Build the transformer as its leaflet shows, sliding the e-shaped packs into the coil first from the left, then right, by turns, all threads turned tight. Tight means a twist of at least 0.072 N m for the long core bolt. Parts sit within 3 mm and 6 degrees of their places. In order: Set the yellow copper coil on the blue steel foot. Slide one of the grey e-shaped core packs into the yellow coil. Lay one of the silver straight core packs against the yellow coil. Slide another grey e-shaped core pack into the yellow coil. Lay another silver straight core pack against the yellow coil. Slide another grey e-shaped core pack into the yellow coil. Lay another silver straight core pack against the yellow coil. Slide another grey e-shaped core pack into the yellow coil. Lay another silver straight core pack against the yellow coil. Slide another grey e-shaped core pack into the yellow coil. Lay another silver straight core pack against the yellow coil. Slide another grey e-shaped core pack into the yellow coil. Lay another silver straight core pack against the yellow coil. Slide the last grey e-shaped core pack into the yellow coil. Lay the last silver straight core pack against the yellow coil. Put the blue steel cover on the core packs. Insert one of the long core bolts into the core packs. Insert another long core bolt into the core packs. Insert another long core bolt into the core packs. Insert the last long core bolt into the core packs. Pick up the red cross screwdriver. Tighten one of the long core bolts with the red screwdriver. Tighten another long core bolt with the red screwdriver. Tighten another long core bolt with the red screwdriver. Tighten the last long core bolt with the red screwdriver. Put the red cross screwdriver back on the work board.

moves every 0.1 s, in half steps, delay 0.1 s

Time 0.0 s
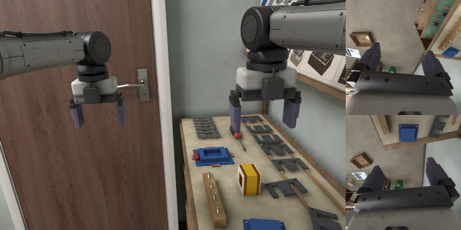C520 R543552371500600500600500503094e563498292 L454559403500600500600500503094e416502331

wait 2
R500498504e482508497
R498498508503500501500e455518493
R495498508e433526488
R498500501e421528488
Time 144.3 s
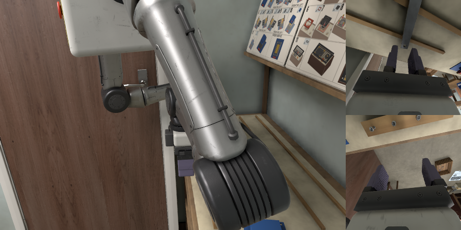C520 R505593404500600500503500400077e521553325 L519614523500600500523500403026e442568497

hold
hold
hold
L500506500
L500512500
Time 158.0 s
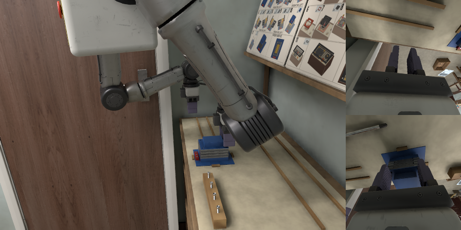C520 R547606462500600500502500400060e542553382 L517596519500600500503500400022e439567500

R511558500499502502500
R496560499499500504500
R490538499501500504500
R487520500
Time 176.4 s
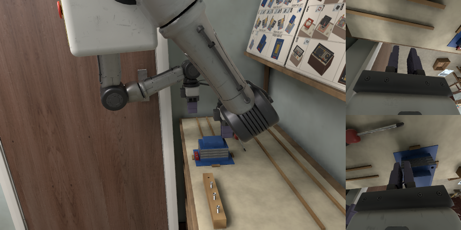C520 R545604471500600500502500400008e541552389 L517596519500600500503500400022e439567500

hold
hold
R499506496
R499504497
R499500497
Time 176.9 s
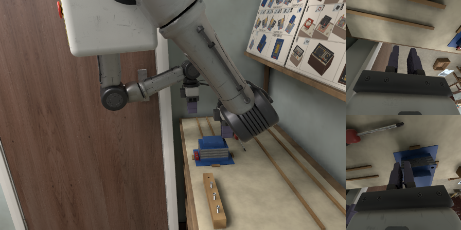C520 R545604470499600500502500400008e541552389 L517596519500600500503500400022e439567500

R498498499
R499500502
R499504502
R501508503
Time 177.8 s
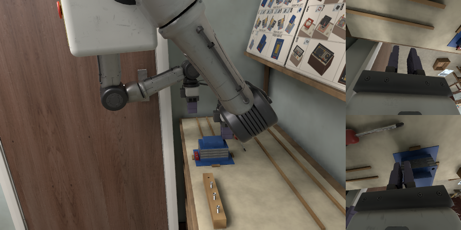C520 R545605470500600500502500400008e541553389 L517596519500600500503500400022e439567500

hold
hold
hold
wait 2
R500494500
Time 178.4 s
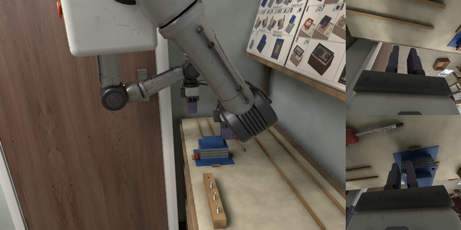C520 R545605470500600500502500400015e541553389 L517596519500600500503500400022e439567500

R502486501
R504474501
R503464503e516488502
R502466518
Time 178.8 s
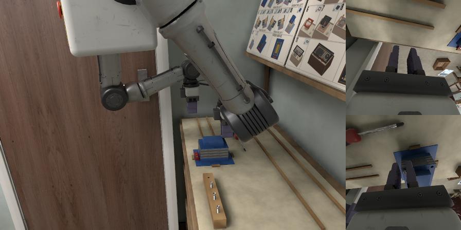C520 R545602471500600500502500400015e542551389 L517596519500600500503500400022e439567500

R501476539
R496488552
R495496549
R499500534
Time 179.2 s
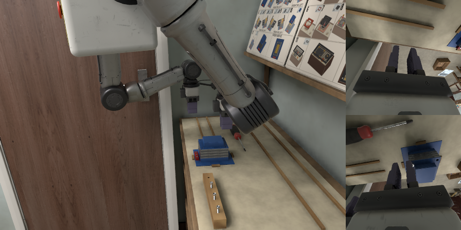C520 R545597479500600500502500400015e542549398 L517596519500600500503500400022e439567500

R501500515
hold
hold
hold
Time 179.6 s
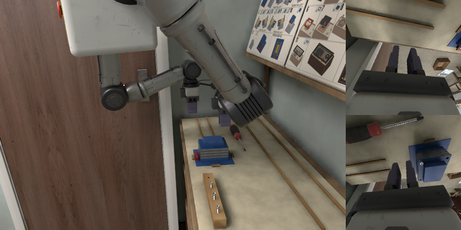C520 R545597482500600500502500400015e541548400 L517596519500600500503500400022e439567500

R494498476500500500507
R488496449
R481500417
R475504398
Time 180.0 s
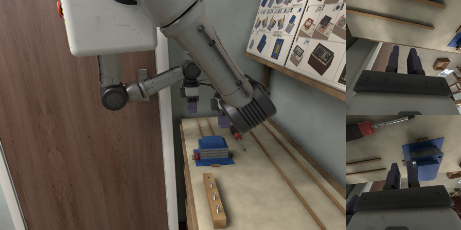C520 R543597472500600500502500400022e542551391 L517596519500600500503500400022e439567500

R472508388500502500500e501520390
R470508387e499512389
R472510386
R471510386
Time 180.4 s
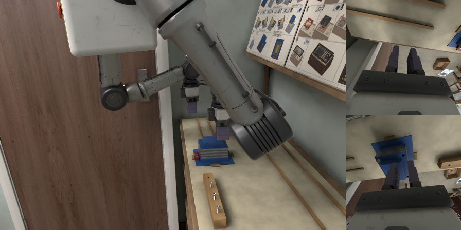C520 R537598449500600501501501400022e541554367 L517596519500600500503500400022e439567500

R470512387
R472512388
R472512388e484480390
R474512389e484472395
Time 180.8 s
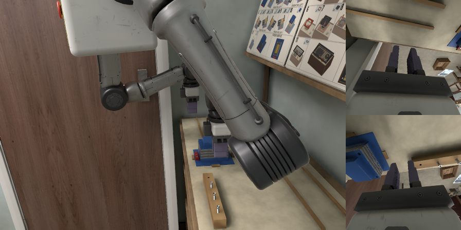C520 R531600425500600500501500400022e537553343 L517596519500600500503500400022e439567500

R476518400
R477524415
R485526448
R494522476
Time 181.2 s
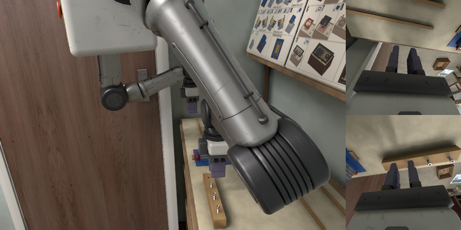C520 R526605407500600500502500400022e533548327 L517596519500600500503500400022e439567500

R501514496
hold
hold
hold
R500506500
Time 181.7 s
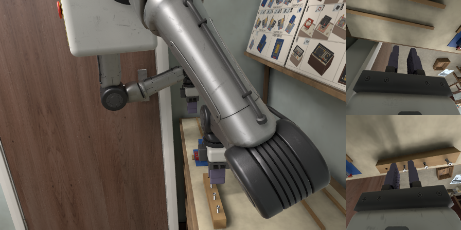C520 R526607407500600500501500400022e532548326 L517596519500600500503500400022e439567500

R500510500
R500514500
R500512500
R500508500
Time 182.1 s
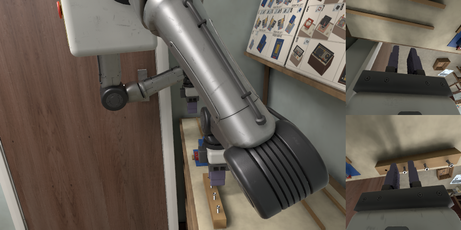C520 R526609407500600500501500400022e532548327 L517596519500600500503500400022e439567500

hold
hold
R500500500500500500485
hold
hold
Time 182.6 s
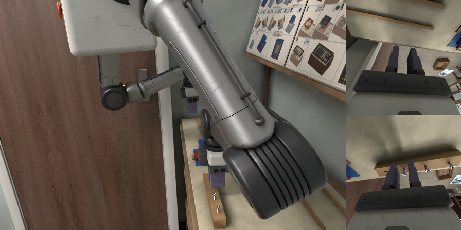C520 R526609407500600500501500400022e532548327 L517596519500600500503500400022e439567500

hold
hold
hold
R500498500
R500490500
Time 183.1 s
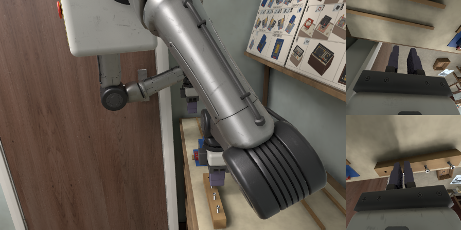C520 R526609407500600500501500400008e532548327 L517596519500600500503500400022e439567500

R501480498
R501468498
R501460503
R505456515e519496513
